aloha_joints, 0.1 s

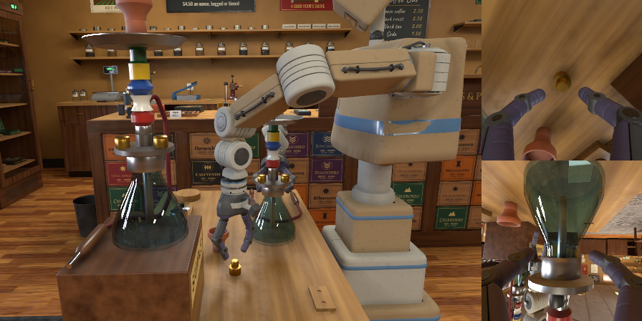R joints 72 35 -116 115 3 -10 -29, 318 17 134, 15 87 -47, -98 17 0, 67, tips 0 -42 146, 0 42 146. L joints 94 25 -122 80 -60 7 6, 440 267 61, 0 0 -100, 77 63 0, 40, tips 0 29 146, 0 -28 147. Torso joints 437. Base. Camera 444 1052 462, -3 -97 -22, -100 3 -1
[1.643, 0.440, -2.124, 1.400, -1.042, 0.113, 0.100, 0.32, 0.000, 0.029, 0.146, 0.000, -0.028, 0.147, 1.252, 0.612, -2.029, 2.004, 0.051, -0.181, -0.513, 0.53, 0.000, -0.042, 0.146, 0.000, 0.042, 0.146, 0.437, 0.000, 0.000, 0.000]

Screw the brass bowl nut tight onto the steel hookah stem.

[1.593, 0.409, -2.176, 1.343, -0.966, 0.109, 0.090, 0.32, 0.000, 0.029, 0.146, 0.000, -0.028, 0.147, 1.225, 0.509, -2.005, 1.926, 0.047, -0.208, -0.487, 0.54, 0.000, -0.042, 0.146, 0.000, 0.042, 0.146, 0.437, 0.000, 0.000, 0.000]
